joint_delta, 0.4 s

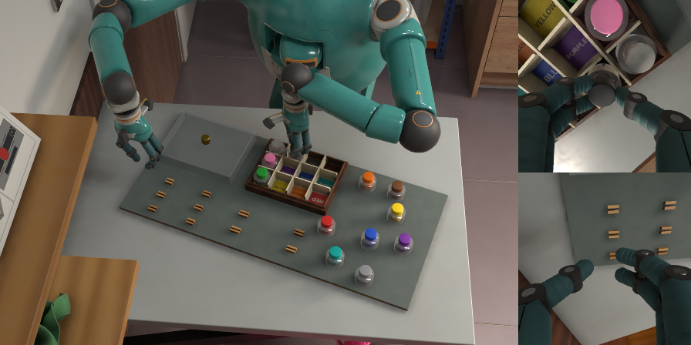R joints 104 55 -61 76 93 -98 -48, 596 -179 145, -1 8 -100, -5 100 8, 21, tips 0 -20 145, 12 19 146, -12 18 146. L joints 95 56 -63 133 -91 95 -34, 349 102 76, 0 0 -100, -66 -75 0, 18, tips 0 17 146, 12 -18 146, -12 -18 147. Torso joints 407. Base. Camera 1479 630 1577, -53 -30 -79, -45 89 -3

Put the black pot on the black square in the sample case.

R500499500499500500500501t500499500i500500500m500501500 L484498489500476492497485t500489496i500508498m500509497 B500500500
